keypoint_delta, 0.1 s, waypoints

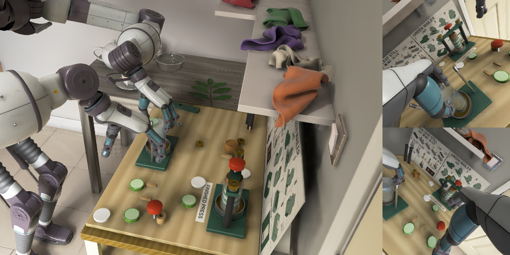R -125 612 723, 0 100 0, 100 0 4, 119, tips 21 -14 152, 30 130 154, 6 130 154. L -78 701 984, 5 100 2, -92 4 38, 51, tips 22 -21 153, 33 -92 155, 9 -92 154. Base. Camera 841, 3 58 81, 100 -6 0

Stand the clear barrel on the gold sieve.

R500500500501501500500499501t500500500i500500500m500500500 L501500500512499494484500506t500493500i500504500m500503500 B500500500
